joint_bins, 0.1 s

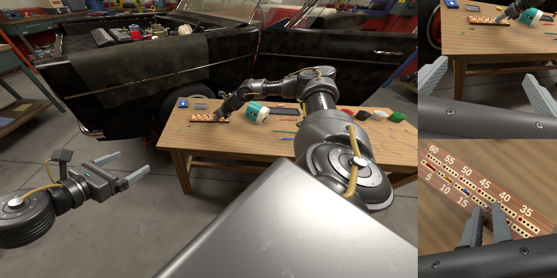R joints 92 69 -113 93 -34 -12 104, 609 -516 34, 59 4 -80, 10 -100 2, 15. L joints 60 28 -50 137 -63 -31 -74, 443 -17 209, 37 -83 -41, -91 -42 4, 110. Torso joints 588. Camera 112 -51 564, 53 -43 -73, -64 -77 0

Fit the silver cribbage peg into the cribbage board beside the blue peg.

128 128 128 128 128 128 128 34 128 128 128 128 128 128 128 255 128
